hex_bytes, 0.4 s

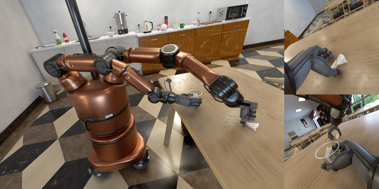R 233 406 588, 86 26 44, 45 0 -89, 46, tips 13 10 105, 18 68 105, 3 68 106, -10 68 102. L 390 432 413, 18 94 -29, -84 0 -54, 47, tips 12 -9 105, 18 -69 105, 3 -68 105, -10 -69 102. Camera 1205, -7 51 86, 99 13 0

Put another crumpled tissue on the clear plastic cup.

8008008008008008009DF8008008008008008008008008008008008007F680382F8008008007DC8117CA8027FD83C7FB7FF841801803839801
